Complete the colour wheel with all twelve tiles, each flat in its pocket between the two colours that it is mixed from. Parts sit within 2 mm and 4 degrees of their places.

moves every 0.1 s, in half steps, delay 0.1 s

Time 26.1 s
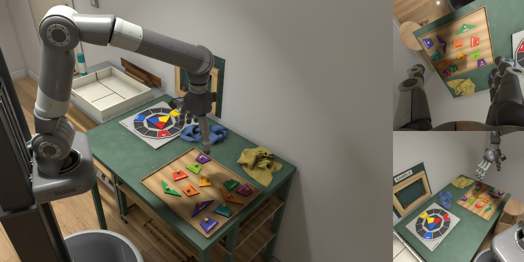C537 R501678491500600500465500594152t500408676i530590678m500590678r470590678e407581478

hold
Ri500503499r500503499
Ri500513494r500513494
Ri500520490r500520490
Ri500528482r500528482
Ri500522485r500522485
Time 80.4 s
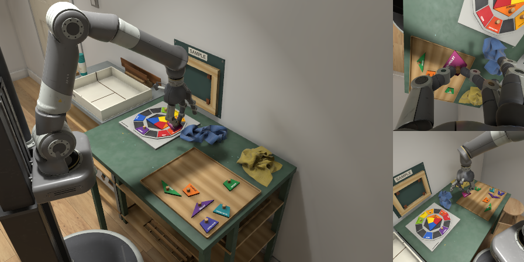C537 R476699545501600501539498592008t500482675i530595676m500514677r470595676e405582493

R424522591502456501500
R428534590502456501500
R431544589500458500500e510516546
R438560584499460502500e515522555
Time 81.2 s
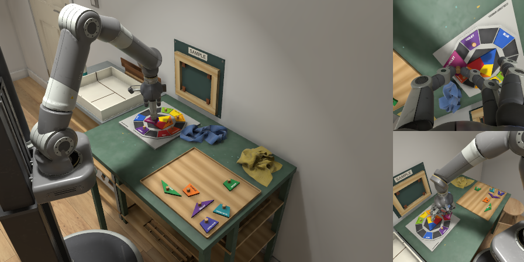C537 R449720579500600501481499598008t500482675i530595676m500514677r470595676e410590511

R494566508503484499500
R500542500
R501526498
R501516498
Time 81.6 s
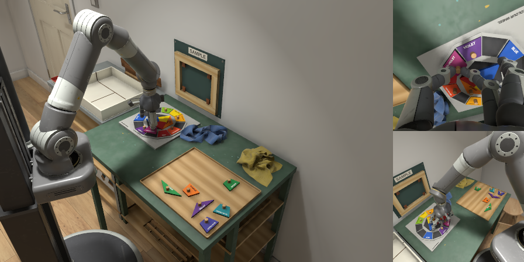C537 R447736582500600501468499595008t500482675i530595676m500514677r470595676e416596520

R501508498
hold
hold
hold
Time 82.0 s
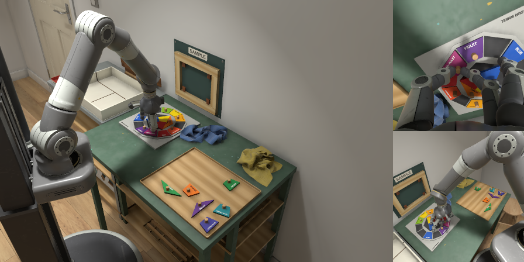C537 R447738582500600502469498595008t500482675i530595676m500514677r470595676e416597520

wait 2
R500502500
R503504499503500499500
R503508499
R500510500
R499510502
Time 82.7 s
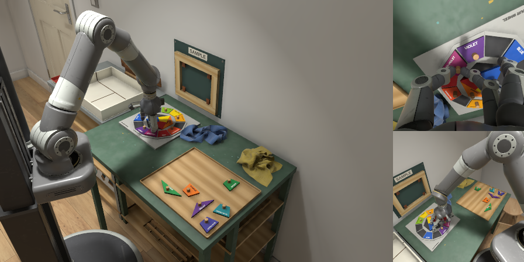C537 R447739582500600503469497595008t500482675i530595676m500514677r470595676e417597520

R500508500t500507498m500489496
R501506498t500502499m500496499
R500504500t500499500m500501500
Rt500498500m500502500
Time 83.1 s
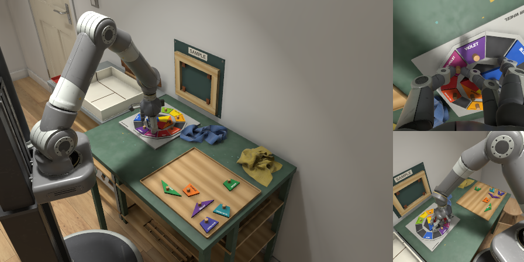C537 R447741582500600503469497595011t500481675i530595676m500516677r470595676e417598521

Rt500496500m500503500
Rt500496500m500503500
Rt500496500
R500500500t500496501
R501488498t500496501
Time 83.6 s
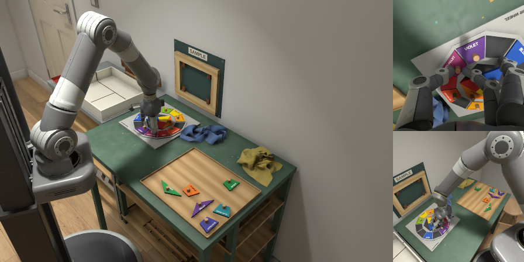C537 R447741582500600503469497595016t500479674i530595676m500518677r470595676e417598521

R502474496
R506458487t500499500i500512494m500503500r500512494
R513452471t500500501i500517491r500520489
R531466437t500500501i500517490m500503501r500520488
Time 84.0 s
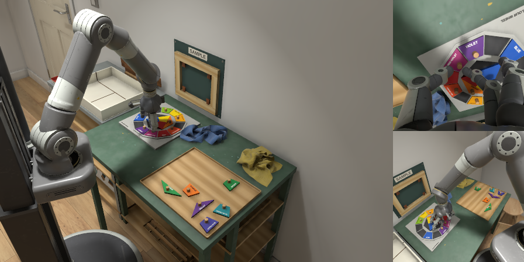C537 R448734580500600503468497595020t500476675i530601673m500520677r470601673e416595518

R545486406i500516489r500516489
R553498392499498502500t500499500i500513490r500511491
R555500389i500510492m500501500r500508493
R555500389498498499500i500506495
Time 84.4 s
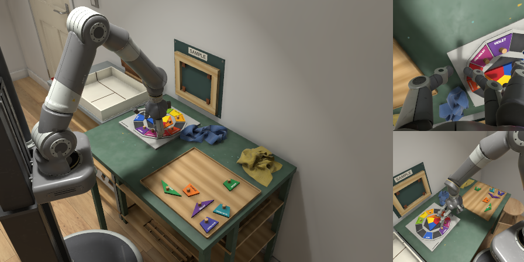C537 R459731557500600503468497595023t500476676i530621660m500522678r470622659e416589503

R554500386498496499500r500503498
R554500386
R556500387
R556500387497498501500
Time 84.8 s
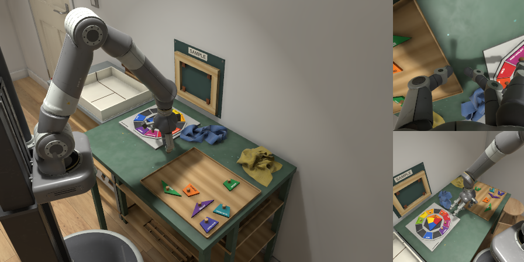C537 R470731535500600503466497594024t500475676i530625657m500523678r470625657e418587495

R556498387498496499500
R555500389
R555500389498498499500
R555500389497496501500e523506469
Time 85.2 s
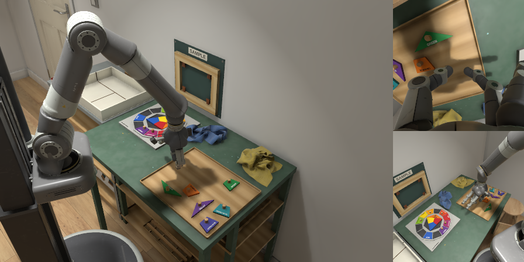C537 R483731506500600503463497593024t500475676i530625657m500523678r470625657e422587483

R556500387e523508469
R555500389500498500500
R553500388
R554500386498498499500
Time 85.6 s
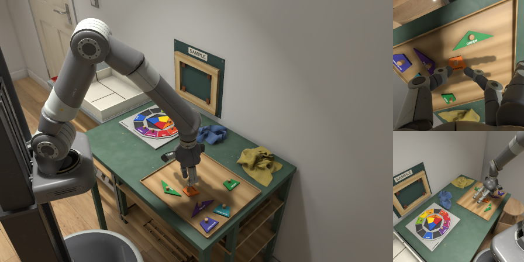C537 R495731481499600503461497592024t500475676i530625657m500523678r470624657e428590474

R554500386
R556502387498498499500
R553502392
R540512417498498499500
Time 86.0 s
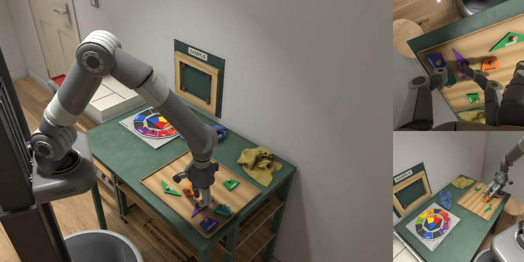C537 R505731459499600502460497592024t500475676i530625657m500523678r470624657e433594466

R527520446
R513522475
R503520493
R499514502
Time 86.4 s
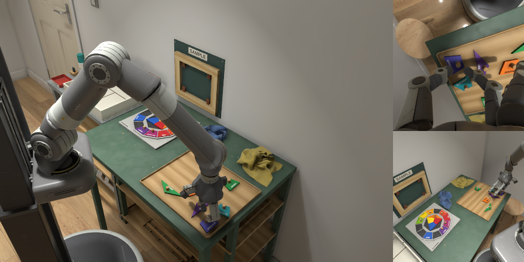C537 R510735449499600502459498591024t500475676i530625657m500523678r470624657e439599460

R499510502
hold
hold
hold
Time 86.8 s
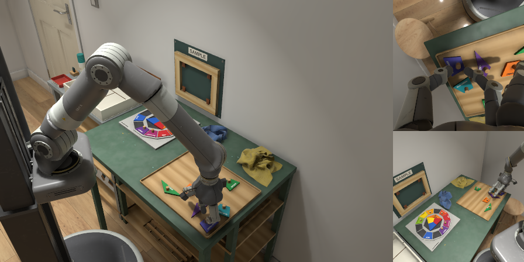C537 R510737449499600502459498591024t500475676i530625657m500523678r470624657e440600460

R499510502t500501500m500497499
R500520500t500504499i500496503m500492498r500498502
R500522500t500501500i500500499m500499500r500500499
R500518500t500504499i500498502m500495499r500499501
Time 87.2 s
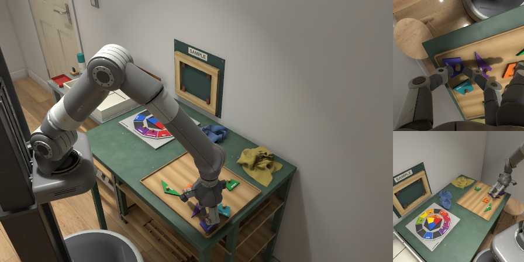C537 R510740449499600502459498591018t500477675i530622659m500518677r470624658e442601460

R500514500t500502501i500503498m500499501r500501499
R500508500t500504501m500497501
R500504500m500497501
R500502500t500505500
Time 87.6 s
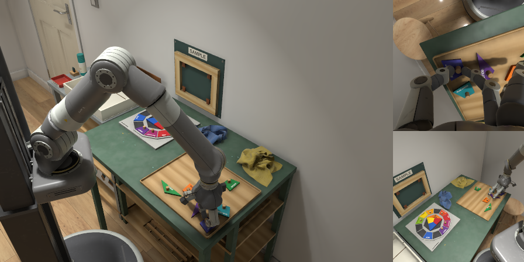C537 R510742449499600502459498591013t500480676i530625657m500516678r470622659e443602459

Rt500504499i500499501m500495498
Rt500507497i500496504m500489495r500498501
Rt500509496i500492507m500484493r500494505
Ri500491507r500491507
Rt500509496i500492507r500493505
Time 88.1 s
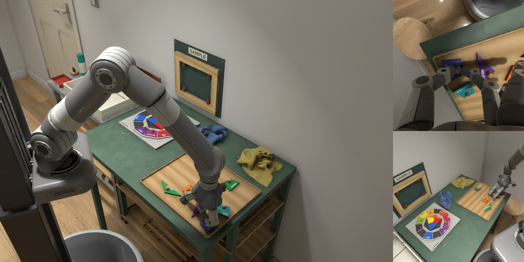C537 R510742449499600502459498591009t500482675i530620661m500514677r470616664e443602459

Rt500510496i500492506m500484493r500495504
Ri500492505r500498501
R500492500i500492505
R499482502i500493504
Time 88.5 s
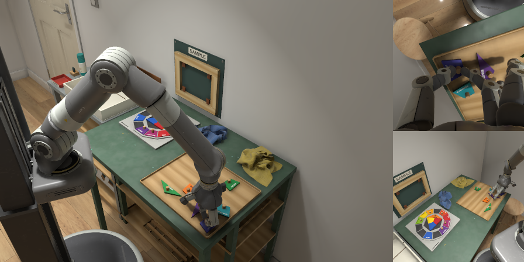C537 R510742449499600502459498591008t500483675i530611668m500514677r470608670e443602459

R494464508500506500500i500493504r500496502
R488452521500512500500i500493504r500494503
R473456549500520500500
R456468577502526501500i500496502r500494503
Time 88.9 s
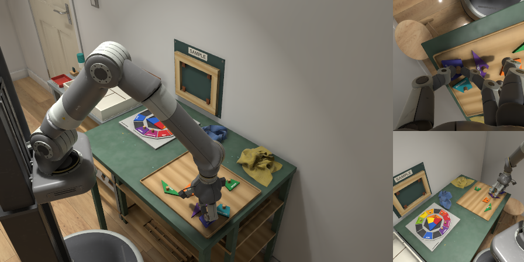C537 R509735451500600502463498593008t500483675i530602673m500514677r470605672e438598462

R447482597500532500500i500497501r500494503
R443492606500536500500
R440498609501540503500i500497501r500495502
R440500609501542503500e463480558
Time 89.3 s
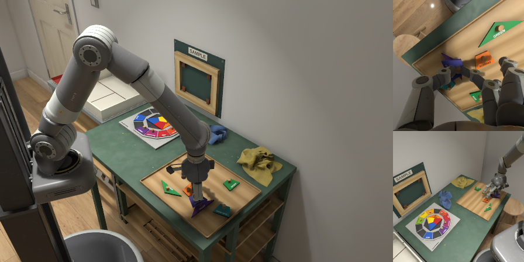C537 R497731474501600502490498599008t500483675i530597675m500514677r470598675e427590475

R440500609500544500500
R439500611500546500500
R440500607502548501500
R442500608502550501500
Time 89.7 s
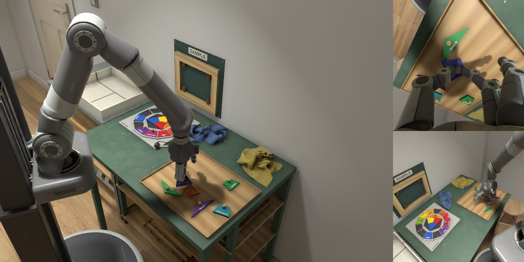C537 R484731498501600501525498597008t500483675i530596676m500514677r470595676e419586486

R440500609502550501500
R440498609502550501500
R440500609502550501500
R440500609500550500500
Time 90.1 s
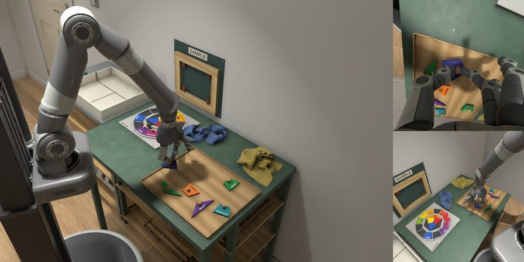C537 R471731523502600501559498581008t500483675i530596676m500514677r470595676e412585496

R440500609500550500500
R441500610502550501500
R441500610502550501500
R440500609502548501500
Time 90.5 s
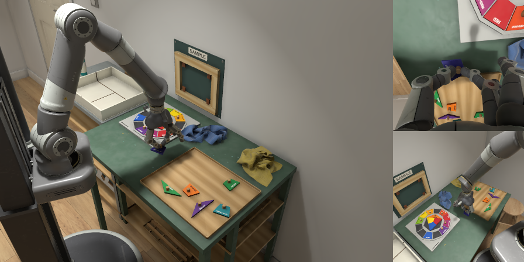C537 R459731544502600500582498557008t500483675i530596676m500514677r470595676e408586504

R438500608502546501500
R440498609502544501500
R441500610500542500500
R442500608500540500500
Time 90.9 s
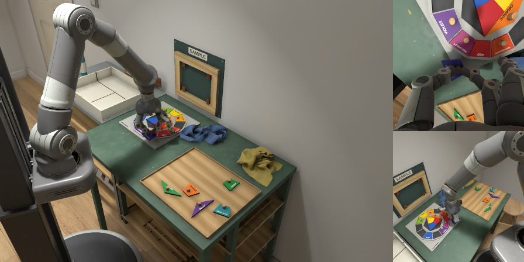C537 R445731571502600499598498520008t500483675i530596676m500514677r470595676e401591519

R440502609502538501500
R442504603502534501500
R457514579502526501500e472530553
R473524549503516499500e481526542
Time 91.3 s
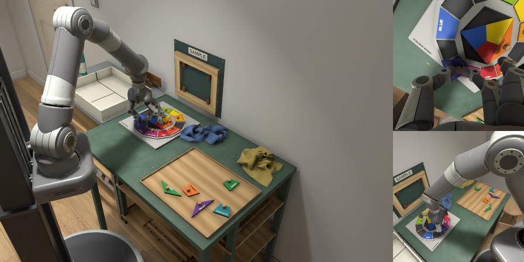C537 R432732595502600498600498493008t500483675i530596676m500514677r470595676e394598532

R487526523503508499500
R498520505
R501514498
R501508498
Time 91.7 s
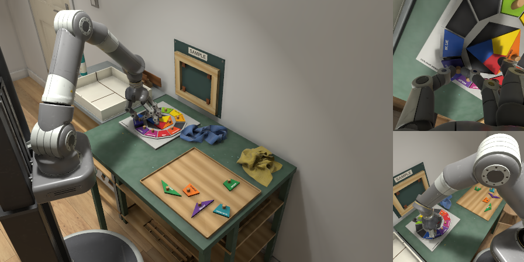C537 R430737599502600499599498487008t500483675i530596676m500514677r470595676e394600536

hold
hold
hold
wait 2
R502502501499502502500
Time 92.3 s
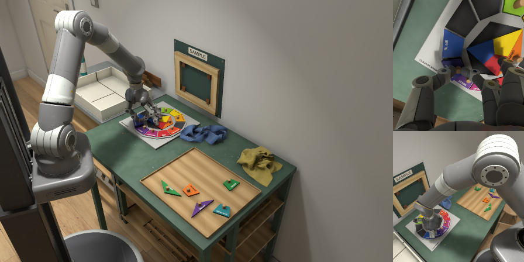C537 R430738599502600499599498487008t500483675i530596676m500514677r470595676e394601536

R502504501501502503500
R502508501
R501510498
R500510500
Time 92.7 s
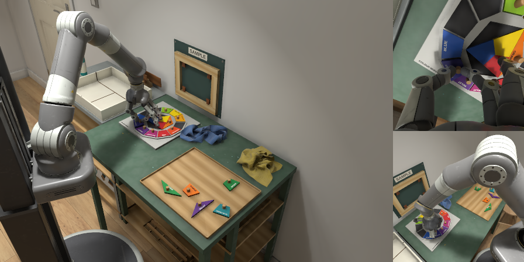C537 R430739599501600499599499487008t500483675i530596676m500514677r470595676e395601537

R500510500t500507497i500499500m500488495
Rt500503499m500496499
R500502500t500499500i500501500m500501500
Rt500498500i500501500m500502500
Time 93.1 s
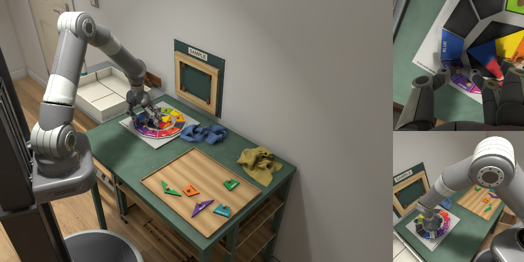C537 R430740599501600499599499486011t500481675i530596676m500516678r470595676e395602538

Rt500496500m500503500
Rt500495500m500504500
Rt500494500i500514492m500505500r500514493
Rt500494500i500517490r500520489
R498498499t500494501i500516490m500503500r500522486
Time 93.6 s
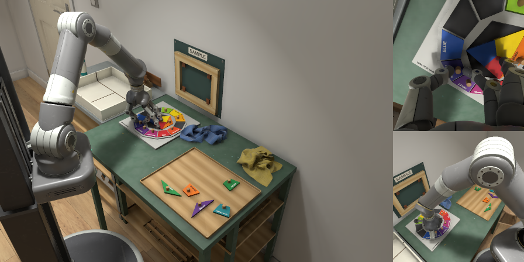C537 R430741599501600500599499486019t500477675i530602673m500520678r470602673e395602538

R498488499t500495501i500515490r500515489
R502474496t500499501i500512491r500511491
R510460483t500501500i500510492r500507494
R523456464t500502500
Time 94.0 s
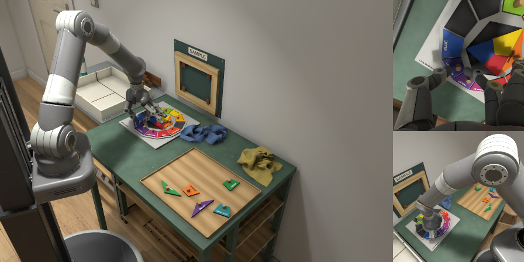C537 R431735598501600500599499487025t500473676i530621660m500522678r470622659e395599534

R539468434t500502500
R552484409r500501499
R561494396500498500500
R564498393
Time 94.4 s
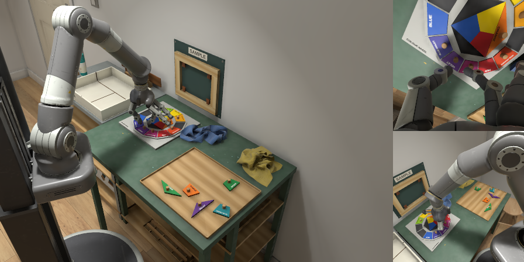C537 R441731580501600500599499487024t500475676i530624657m500522678r470624657e398592523

R563500390r500501500
R563500390497498501500
R565500391498498499500
R565500391498498499500
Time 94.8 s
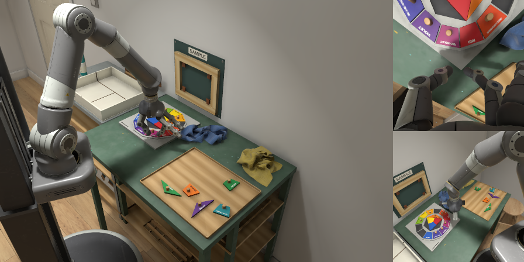C537 R455731555501600500599499489024t500475676i530624657m500522678r470625657e404588512

R563500390
R563500390498498499500
R564500393
R563500390500498500500
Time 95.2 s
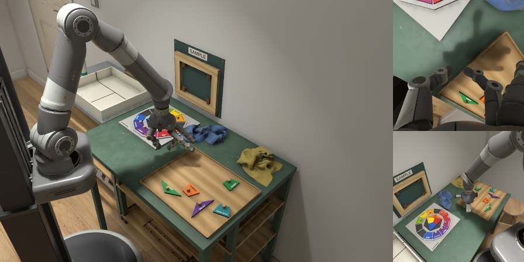C537 R467731534501600500600499490024t500475676i530624657m500522678r470625657e408587506

R563500390500498500500
R565500391499498497500
R564500393499498497500
R562500392498498499500
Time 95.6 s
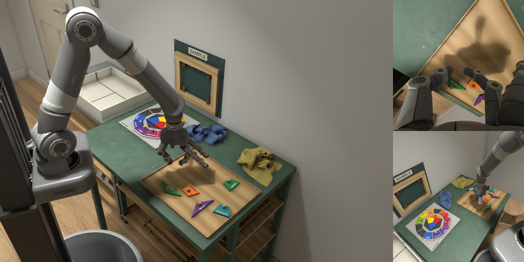C537 R481731510502600500600498492024t500475676i530624657m500522678r470625657e415587498

R563500390498498499500
R563500390
R564500393
R561504396498498499500
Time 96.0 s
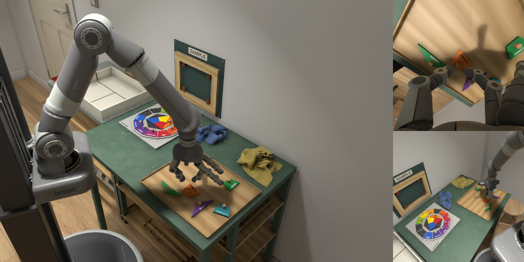C537 R497731482502600500600498493024t500475676i530624657m500522678r470625657e427591489

R549512417
R534520441
R518522471501500498500
R507520490
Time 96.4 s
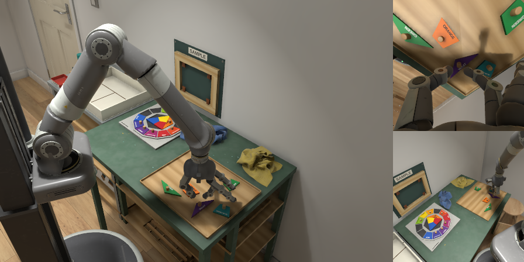C537 R504735468502600500600499494024t500475676i530624657m500522678r470625657e435595483

R501514498
R499508502
hold
hold
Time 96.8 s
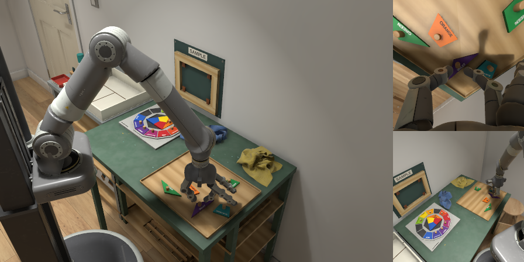C537 R505737468502600500600498494024t500475676i530624657m500522678r470625657e437596483

hold
R500510500t500502500m500498500
R500522500t500505498i500496503m500493498r500497502
R500524500t500501500i500501500m500499500r500499500e513512510
R500518500t500504499i500498502m500495499r500497502e511510509
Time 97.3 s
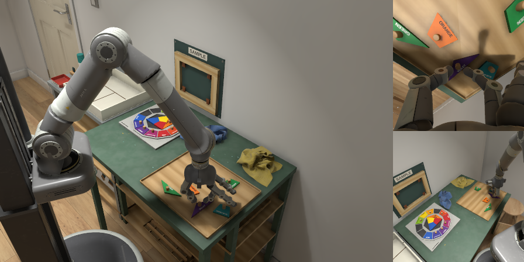C537 R505740468502600500600498494018t500477675i530622659m500519677r470623658e439598484

R499512502t500501501i500503498m500500501r500502498e507506503
R500508500t500501500i500501499m500499500r500501499e504502500
Rt500504499i500497503m500494498r500498502e503502499
R500502500t500504501i500501499m500497501r500502499
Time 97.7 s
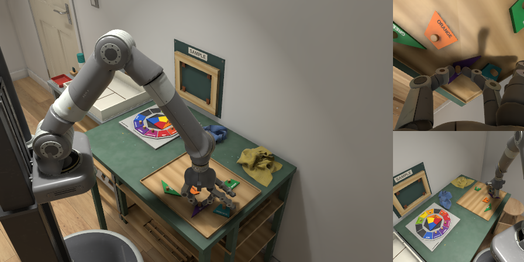C537 R505742468502600500600498494016t500479675i530624657m500518677r470623658e440599485

R500502500i500501499
Rt500501500m500500501r500501499
Rt500504498i500498501m500492496r500497503
Rt500508496i500495504m500486493r500493506
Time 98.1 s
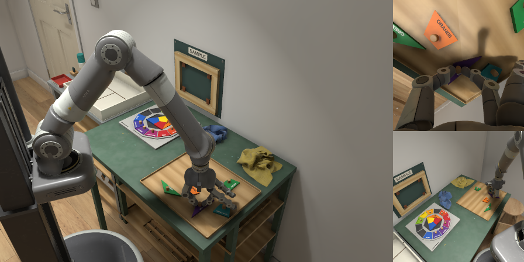C537 R505742468502600500600498494011t500481676i530622660m500516678r470624658e440599484

Rt500508496i500493506m500486493r500493506
Ri500494505r500492506
R500498500t500510496i500495503m500485494r500492506
R500492500i500495503r500492506
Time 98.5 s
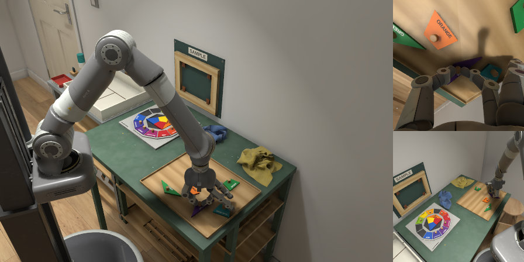C537 R505743468502600500600498494008t500482675i530613667m500514676r470616664e440599484

R499482502r500492505
R494464508500494500500i500501499r500492505
R488452521500488500500r500493504
R476456548500482500500r500492504
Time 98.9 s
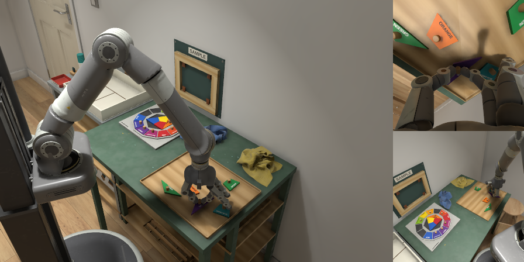C537 R504737470502600500600498497008t500482675i530603673m500514677r470606671e435595485

R463468576499478502500
R452482597499472502500r500494503
R447492608500466500500r500494503
R446498609500462500500
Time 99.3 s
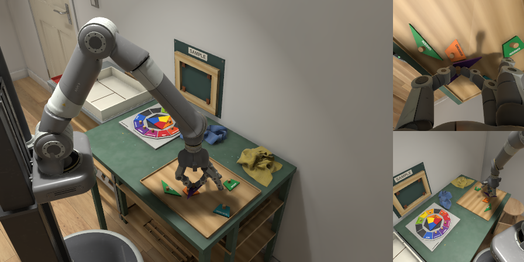C537 R495731488502600500599498517008t500482675i530603674m500514677r470599674e425590490

R448500610500460500500
R446500609500458500500
R445500611500458500500
R445500611501456503500
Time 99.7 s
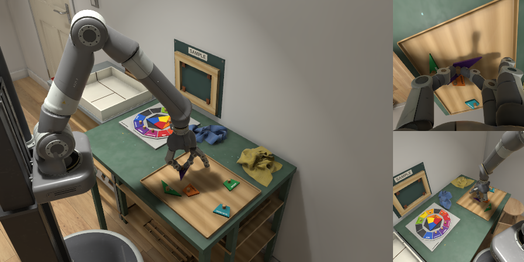C537 R483731512503600501589497546008t500482675i530603674m500514677r470595676e418588495

R446500609501456503500
R446500609502456501500
R446500609502456501500
R446500609500456500500
